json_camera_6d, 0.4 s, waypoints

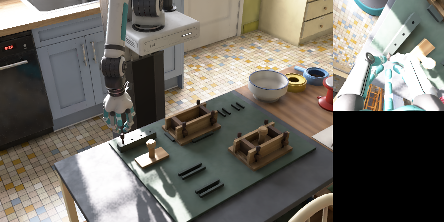R -168 57 1379, 3 82 58, 27 55 -79, 25, tips 0 -20 146, 19 -7 147, 12 16 146, -12 17 146, -19 -6 146. Base. Camera 956, -2 -82 -57
{"arm": {"position": [-0.168, 0.057, 1.379], "rotation": [0.963, -0.178, 0.204, 0.269, 0.551, -0.790], "gripper": 0.025, "thumb": [0.000, -0.020, 0.146], "index": [0.019, -0.007, 0.147], "middle": [0.012, 0.016, 0.146], "ring": [-0.012, 0.017, 0.146], "little": [-0.019, -0.006, 0.146]}, "base": [0.000, 0.000, 0.000]}

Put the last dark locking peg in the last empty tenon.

{"arm": {"position": [-0.168, 0.067, 1.386], "rotation": [0.963, -0.172, 0.208, 0.269, 0.549, -0.791], "gripper": 0.025, "thumb": [0.000, -0.020, 0.146], "index": [0.018, -0.006, 0.147], "middle": [0.012, 0.017, 0.146], "ring": [-0.012, 0.017, 0.147], "little": [-0.020, -0.006, 0.146]}, "base": [-0.001, 0.000, 0.000]}
